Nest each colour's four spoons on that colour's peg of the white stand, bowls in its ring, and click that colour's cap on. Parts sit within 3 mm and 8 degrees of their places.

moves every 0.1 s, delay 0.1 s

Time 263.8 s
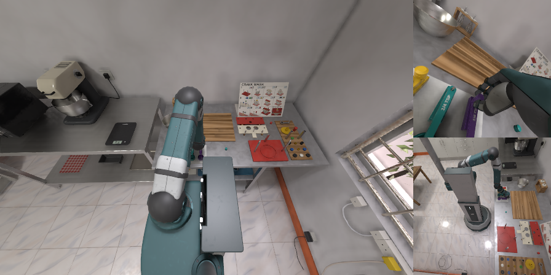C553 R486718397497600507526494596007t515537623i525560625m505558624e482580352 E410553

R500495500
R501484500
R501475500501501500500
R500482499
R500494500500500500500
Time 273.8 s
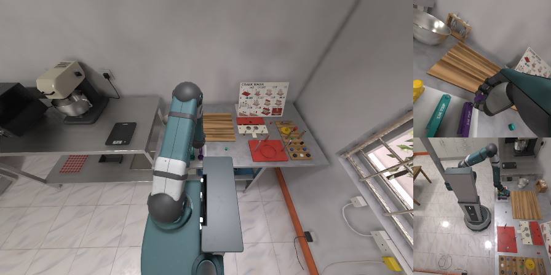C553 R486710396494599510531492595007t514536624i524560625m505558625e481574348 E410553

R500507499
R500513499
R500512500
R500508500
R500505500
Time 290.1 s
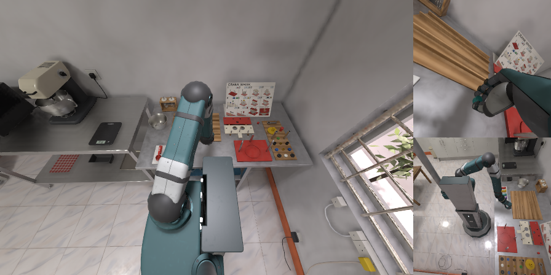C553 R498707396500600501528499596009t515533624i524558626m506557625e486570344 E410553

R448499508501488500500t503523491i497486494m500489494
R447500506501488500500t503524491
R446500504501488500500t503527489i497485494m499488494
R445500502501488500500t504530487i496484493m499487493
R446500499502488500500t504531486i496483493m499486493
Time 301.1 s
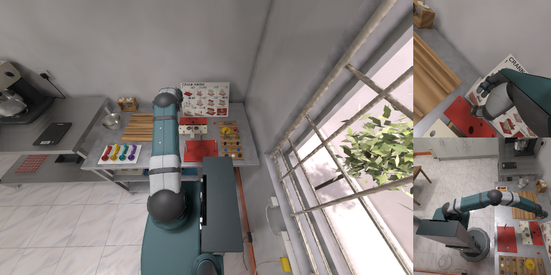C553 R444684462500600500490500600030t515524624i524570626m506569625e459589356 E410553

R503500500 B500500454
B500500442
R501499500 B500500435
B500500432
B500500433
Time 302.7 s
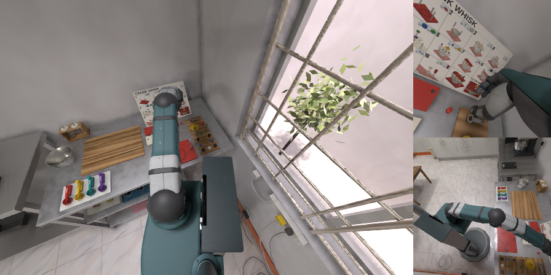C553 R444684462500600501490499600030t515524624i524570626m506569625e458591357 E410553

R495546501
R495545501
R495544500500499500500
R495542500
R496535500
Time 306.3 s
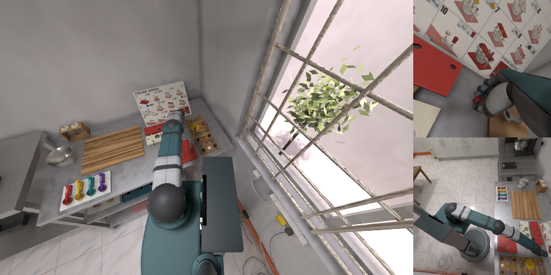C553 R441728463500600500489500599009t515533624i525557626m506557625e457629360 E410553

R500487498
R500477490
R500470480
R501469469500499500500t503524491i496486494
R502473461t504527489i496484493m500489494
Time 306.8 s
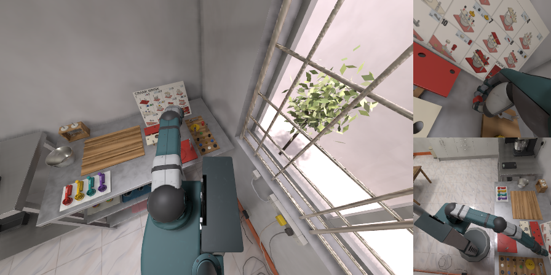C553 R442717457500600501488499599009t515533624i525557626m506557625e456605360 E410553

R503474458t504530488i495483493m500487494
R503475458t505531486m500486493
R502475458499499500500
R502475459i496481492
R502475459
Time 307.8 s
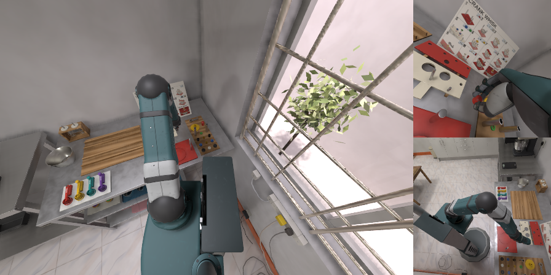C553 R444689412500600502486498599007t512534624i529554625m509558625e458559338 E410553

R502475458t510530486
R502477461
R501487476t508530486i497480491m501487493
R500496492
Rt502529487i495478490m501491495
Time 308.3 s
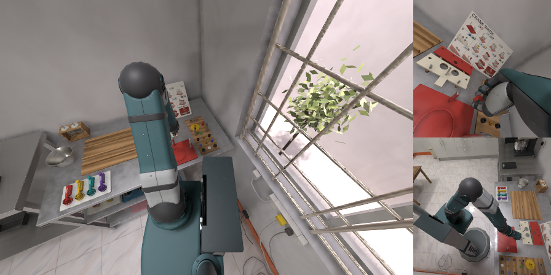C553 R445679394500600501485499599005t519535623i528558626m504552623e459548327 E410553

Rt503528487i488476489m501495498
R499500500499499500500t504523490i489482493m500495499
B502500508
R500500500500500500500i491476491 B504500523
R499500500t503517493i493476492m501501501 B507500540
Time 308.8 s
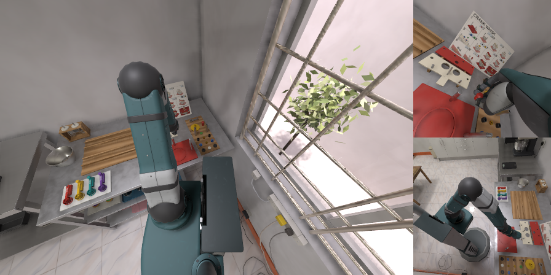C553 R444679394500600500485500599000t515542622i527563628m505544619e457548326 E410553

Rt502514494i493477492m501503502 B509500553
R499500499t502515494i492481493m501501501 B511501563
Rt502517493i493476492m500500501 B512501569
R499499500 B512501568
B511501564
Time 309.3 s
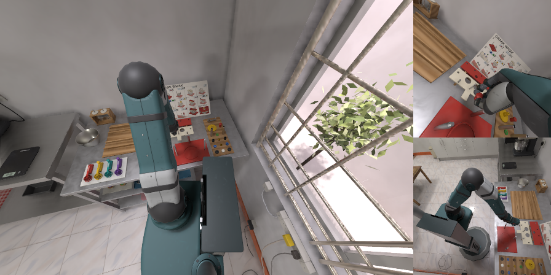C553 R444679394500600500485500599000t516541623i530561628m505544620e457548325 E410553

B510501557
R501500500 B508500545
B506500530
Rt502520492i490479493m500499500 B503500514
R501500500t502521491 B504500503
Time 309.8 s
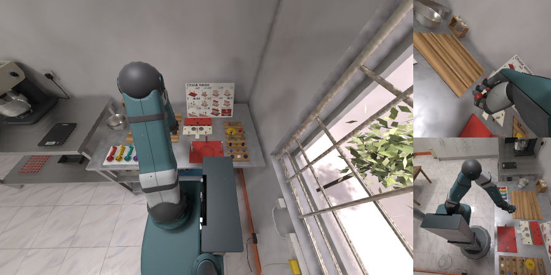C553 R445679394500600500485500599000t515541623i530559628m505544620e459548326 E410553

Ri490478492m500498499 B510500499
Rt503522490i490476491m500497499 B518500499
Rt503523490 B527500499
Rt503524489 B535500499
Ri491475491 B542500499
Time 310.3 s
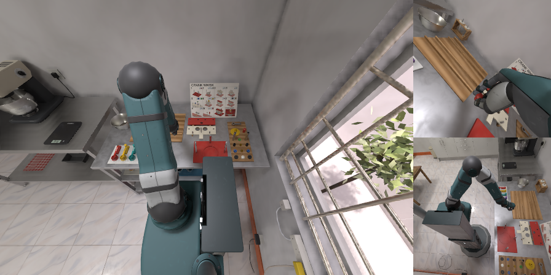C553 R444679394500600500485500599000t515541623i528561628m505542620e456548326 E410553

Rt503525488i491474490m500497498 B549500499
Ri491473490 B555500499
Rt504526487 B560500499
Ri494488494m501496498 B564500499
Rt503516491i495489494 B567500499
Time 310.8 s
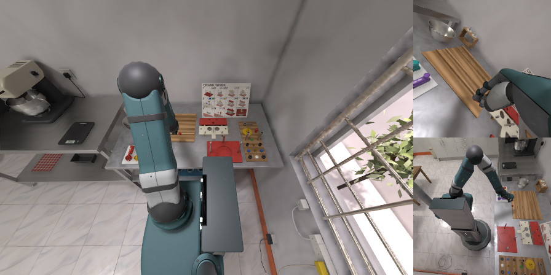C553 R445679394500600500485500599000t515552619i524547625m504542619e455548326 E410553

B488500500
Rt503512494i495493496
hold
Ri496492496
Ri498489495
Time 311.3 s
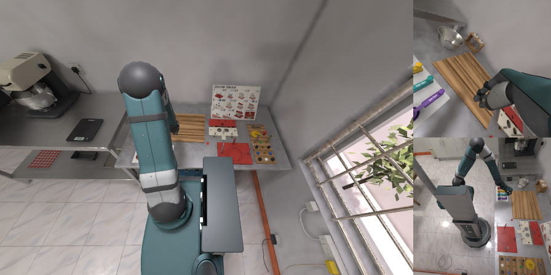C553 R452681393502600501486500599000t513557617i520546623m505540618e474550326 E410553

Rt505509495i500490494
Ri500491493
Rt503508496i498493494m500499499
Ri501492494m500500499
Rt504508496i502495497m499501500
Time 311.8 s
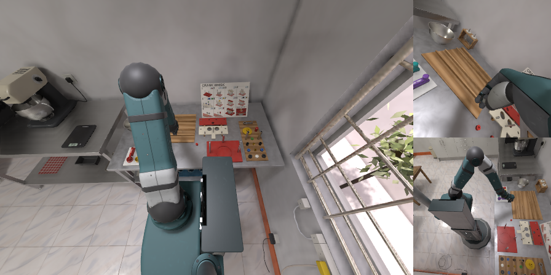C553 R442680395499600500484500599000t513558617i521544620m505540618e453549327 E410553

R504494498t502507496i501495496m500499498 B498500500
Rt502507496i502495497m499502500
Ri501498499m499501499
hold
Rt500503498m499500500
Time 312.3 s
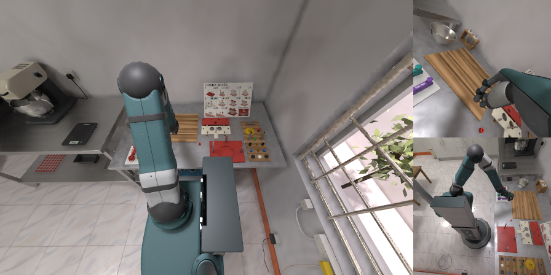C553 R443679394499600500485499599000t514561615i523543619m504542617e455548326 E410553

Ri501500499m499502501
Rt499496503i502504502m499500499
Rt496474511i504525507m499497490
Rt494451512i500548507m500495474
Rt496433505i495555501m500502462
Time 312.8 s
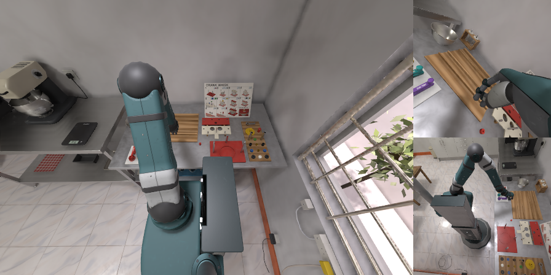C553 R444679394500600500485500599000t515555620i527556624m505541612e459548326 E410553

Rt493443499i493538498m499506468
Rt501467495i492521495m500506484
Rt501485496i495508498m500503495
Rt502494499i496503499m501501497
R499501500t502504502i497492502
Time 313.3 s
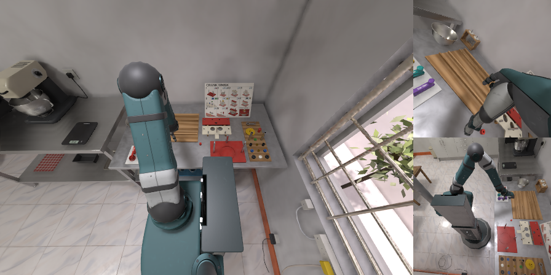C553 R444679394500600500485500599070t511490623i518606623m504544576e459548326 E410553

R487512505500497500500t502516503i498479502m501500499
R472525511500494500500t502516502m501499500
R464532514500493500500i500485500
R463532514500493500500t501506499i500487500
R463532512500493500500t501508499i499487500
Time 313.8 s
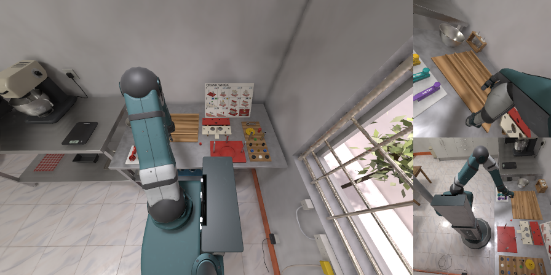C553 R433690399500600500476500597044t514505625i516584625m506544574e451559337 E410553

R462532512500493500500t501510500i499488501
R461532513501493500500t501511500i500496500
R463530512501494500500t501510500i500495500
R476519507t500510500
R491507502501499501500t500500499i500495500
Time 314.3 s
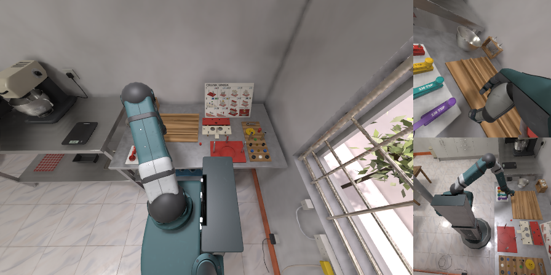C553 R414707406501600499464501593024t515519624i515572625m506544574e440575345 E410553

R498500500t501510498i502485497m500500498
R499500499500500500500t500503499i500497499m501500500
R499500500t501515498i501489497m500500498
Rt499499501i498508502m500500502
Rm500500501
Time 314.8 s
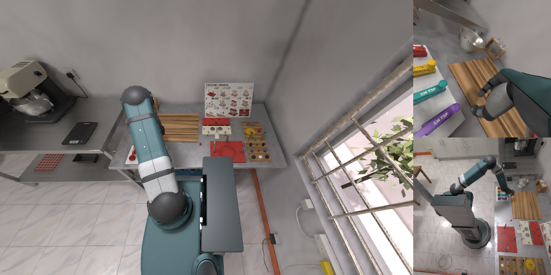C553 R413708406500600500464500593008t516529623i516561623m506544573e440575345 E410553

Ri499508502 B495500500
B484500500
B472500499
B461500499
B451500499
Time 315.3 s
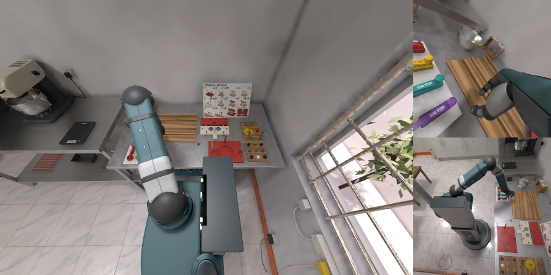C553 R413707406500600500464500593017t515525624i515569626m506544574e443575346 E410553

B444500499
B439500499
B437500499
B436500499
B439500498
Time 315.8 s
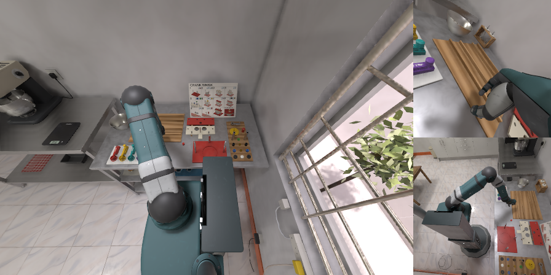C553 R413707406500600500464500593017t515524624i515569626m506544574e443575346 E410553

B444500498
B451500499
B459500499
B470500499
B482500500
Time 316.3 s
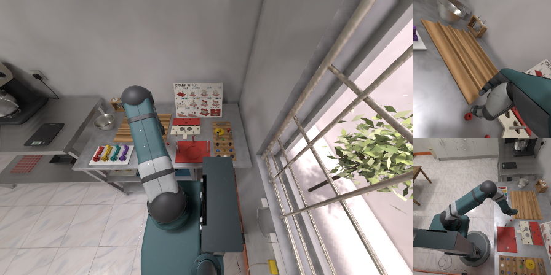C553 R412707406500600500464500593017t515524624i515569626m506544574e440575346 E410553

hold
hold
hold
hold
R501501499503496498500
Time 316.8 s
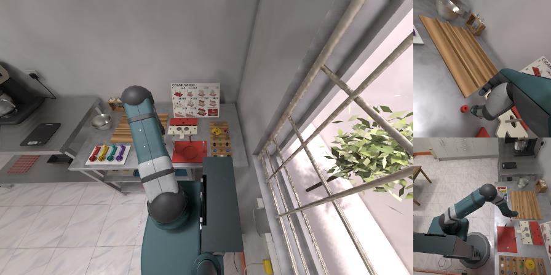C553 R413707406500600500464500593017t515524624i515569626m506544574e440575346 E410553

R499503499506491496500
R498504498506490494500
R499504498506490494500
R500504499507490495500
R500503499507491495500
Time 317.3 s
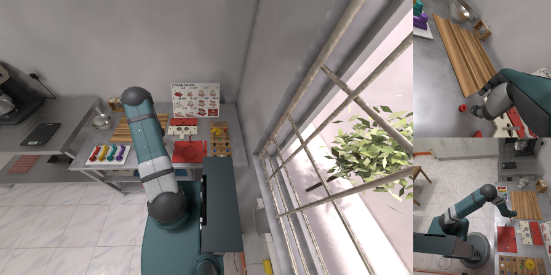C553 R413709406508599511449495586017t515524624i515569626m506544574e438577346 E410553

R499503499507491495500
R500504498507491494500
R500504498507491494500
R499504498507491494500
R499504499507491494500
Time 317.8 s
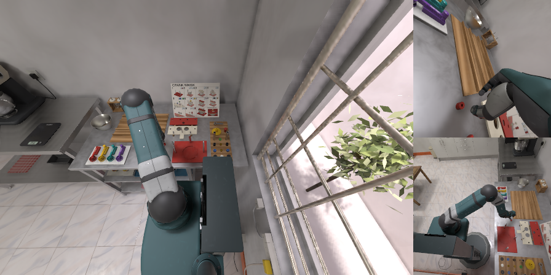C553 R413711406515595526435490575017t515524624i515569626m506544574e437579347 E410553

R500504499507491494500
R500504498507491494500
R500504498507491494500
R500504498508491493500
R500504498508492494500
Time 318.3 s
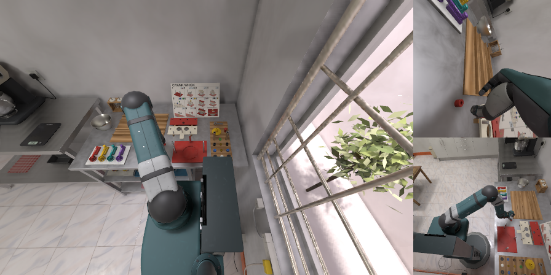C553 R413713406521589541422490561017t515524624i515569626m506544574e435583348 E410553

R500505499507492494500
R500505499507492493500
R499504499508492493500
R500504498508492493500
R500505498508493493500
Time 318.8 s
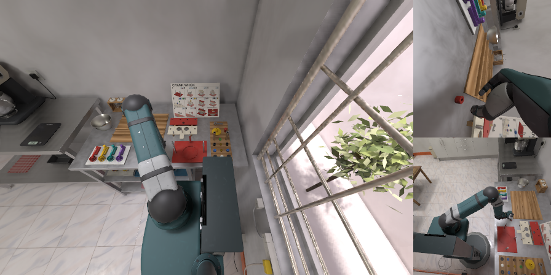C553 R413715406525578557412493547017t515524624i515569626m506544574e434587349 E410553

R500505498508493493500
R500505498508493493500
R500504499508493493500
R500506499506495495500
R500506499503497497500
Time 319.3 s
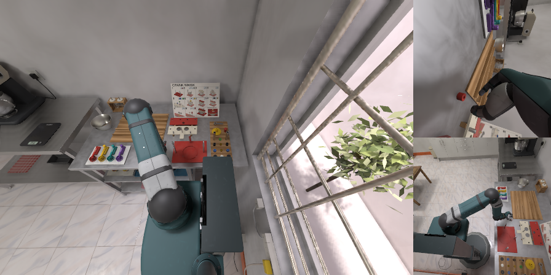C553 R413717405526566571406499535017t515524624i515569626m506544574e432593350 E410553

R500504500
hold
R500500500501500500500
hold
R500500500500500500500
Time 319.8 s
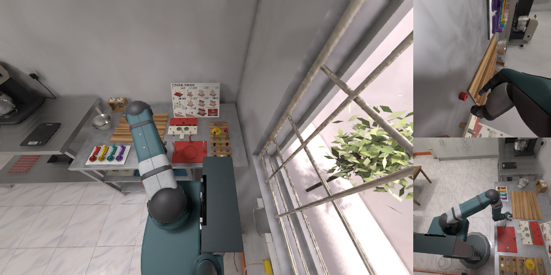C553 R413718405526563573406500533017t515524624i515569626m506544574e432594351 E410553

R500501500
R501507500
R502514500
R502517500
R500516501
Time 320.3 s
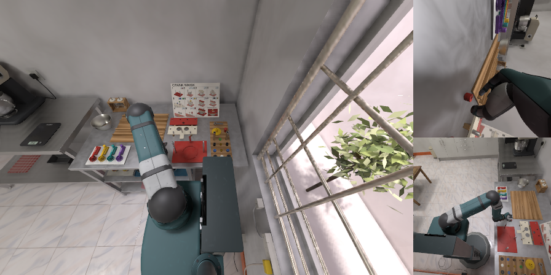C553 R413723406526563573406500533017t515524624i515569626m506544574e432599352 E410553

R500515500
R500511499
R500506499
hold
hold
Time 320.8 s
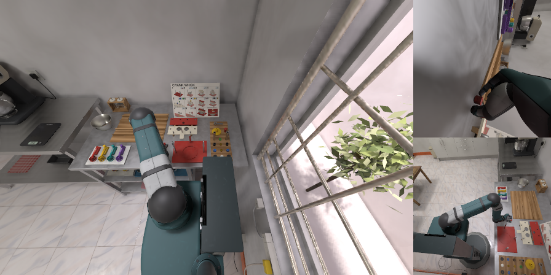C553 R413728405526563573406500533017t515524624i515569626m506544574e431604353 E410553

hold
Rt501505500i500494500
hold
Rt500505500i500494500
Rt500504500i500494500
Rt500504500i501494500
Rt500504500i501494500
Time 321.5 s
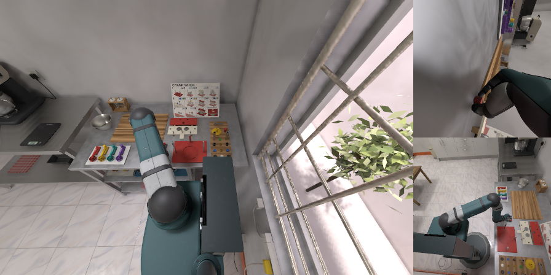C553 R413728405526563573406500533008t515530624i515562626m506544574e431604353 E410553

Rt500502499i500496498
Rt501506498i501493497m500500498
Rt501510497i501490496m500500497
Rt501511497
Rt501511497m500500497
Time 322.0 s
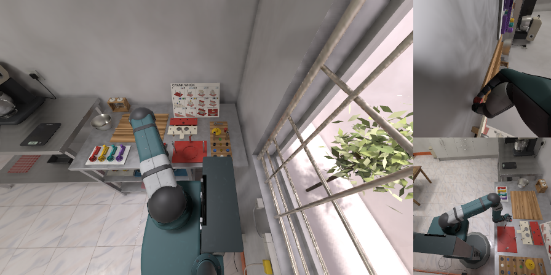C553 R413728405526563573406500533006t515530624i516559625m506544572e431604353 E410553

Rm500500497
Rm500500497
hold
Rm500500497
hold
hold
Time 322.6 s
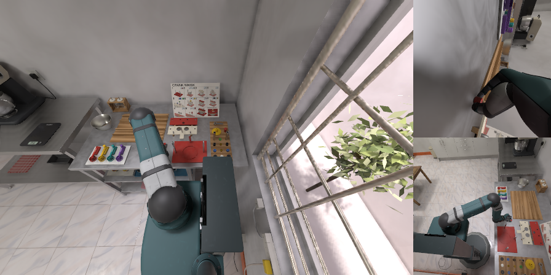C553 R413728405526563573406500533006t515531624i516559625m507544567e431604353 E410553

hold
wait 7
R500495500
R500489500
R498484499499501502500
R496481498497502504500
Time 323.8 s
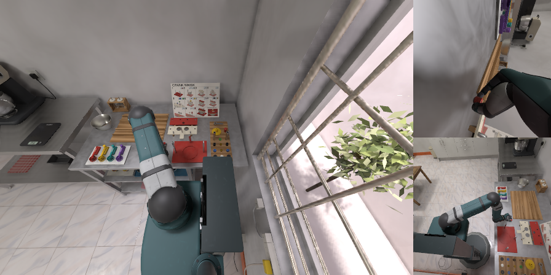C553 R413724405525564572406499534006t515531624i516559625m507544566e431600352 E410553

R492486496495503506500
R489494494493505509500
R488498494491506511500
R487499493491507511500
R487499493491506511500
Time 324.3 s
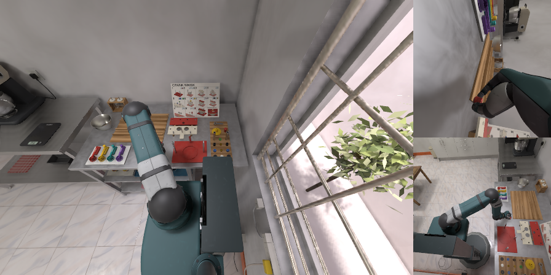C553 R407721402520577561411489544006t515531624i516559625m507544566e429594349 E410553

R487499493491506510500
R487499493491507510500
R487499493491507510500
R486498493491507510500
R486499493491507510500
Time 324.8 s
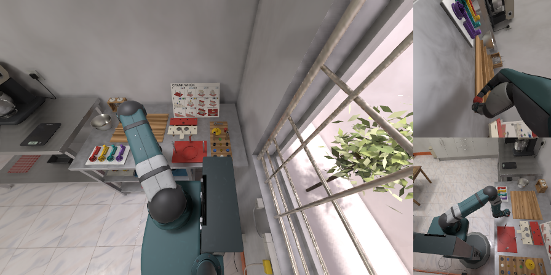C553 R400721398511589544420481557006t515531624i516559625m507544566e427591347 E410553

R487499493491507509500
R487499493491507509500
R487499493491508509500
R487499493491508509500
R487500493491508509500
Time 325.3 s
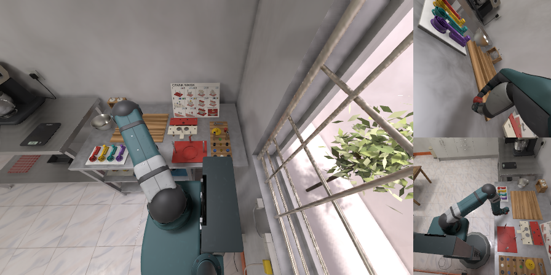C553 R392721393500596528433479572006t515531624i516559625m507544566e424589345 E410553

R487500493491508509500
R487499493491508508500
R487499493491508508500
R487500493491508508500
R488500493491508508500
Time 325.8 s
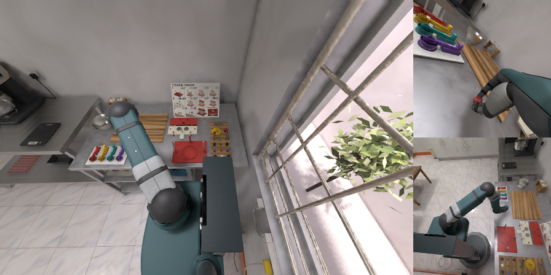C553 R385721389487598512449483584006t515531624i516559625m507544566e421588343 E410553

R488500493491509508500
R487500493491509508500
R487500493491509508500
R488500492491509507500
R488500493491509507500
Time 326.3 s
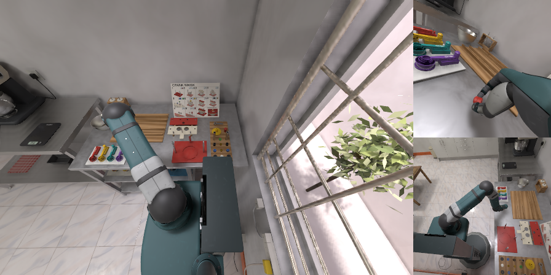C553 R378721385474597499466492594006t515531624i516559625m507544566e419588340 E410553

R488501493491509507500
R490503494493507505500
R494504496496504503500
R497503498498502502500
hold
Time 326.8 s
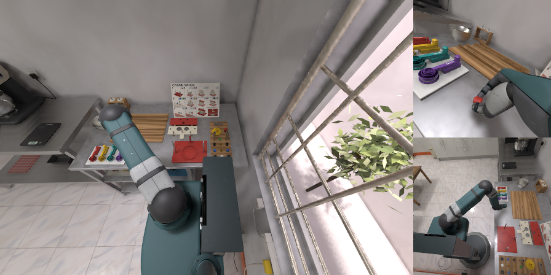C553 R373722382465593492477500597006t515531624i516559625m507544566e416590339 E410553

hold
hold
R500506500
R500512500
R500512500
R500508501500500500500
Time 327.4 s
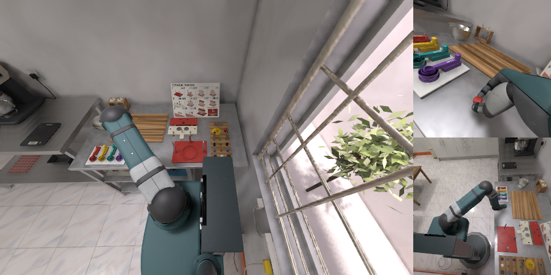C553 R373725382465593492477500597006t515531624i516559625m507544566e416593340 E410553

R501505500
R500503500
R500502500
R500502500
hold
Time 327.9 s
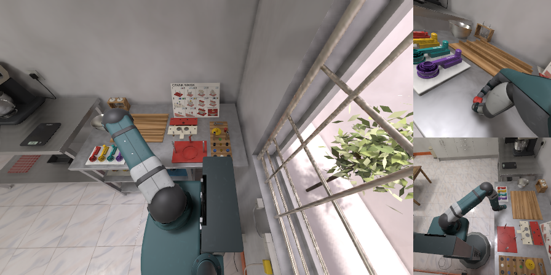C553 R373728382465593492477500597006t515531624i516559625m507544566e415595341 E410553

hold
Rt501505499i501495499
Rt500499500i500499500
Rt500498500i500502500
Rt500496500i500504500
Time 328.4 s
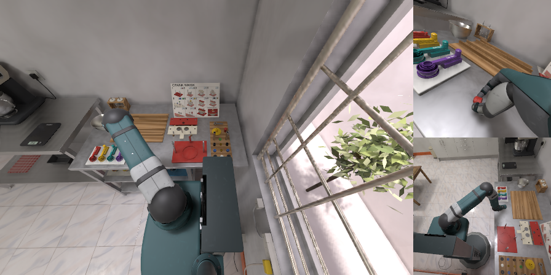C553 R373727382465593492477500597008t515530624i516560626m507544566e415595341 E410553

Rt500493500i500509500m500500502
Rt500493500i500509500m500501503
Rt500497500m500501504
Ri500502500
Rt500502500i499500500m500500502
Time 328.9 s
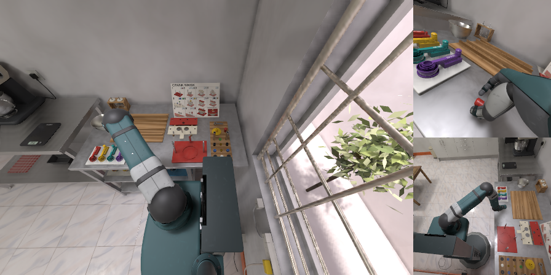C553 R373728382465593492477500597020t515523624i516570625m507545570e415595341 E410553

Rm500500502
hold
Rm500500502
hold
R500497500
R500491500m499499501
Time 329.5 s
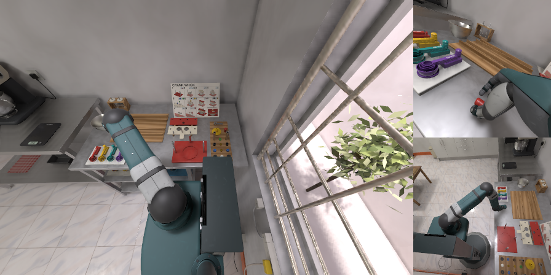C553 R373728382465593492477500597018t515524624i515570625m507545573e415594340 E410553

R506484500501499499500
R516476500502498496500
R527475500502497494500m500499501
R535480499503496492500
R539485499504494490500m500500501
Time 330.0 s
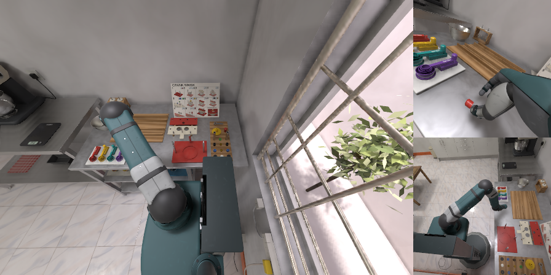C553 R382717382472596494474499597017t515524624i515569625m506544574e422582340 E410553

R540486500503494490500
R540487500503495490500
R541487500503495490500
R541486500502494489500
R541486500502494489500
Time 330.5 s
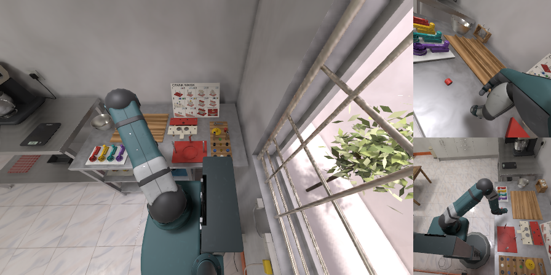C553 R404710382491600498464498593017t515524624i515569625m506544574e433571340 E410553

R532490500502496492500
R516495500501498496500
R504499501
hold
hold
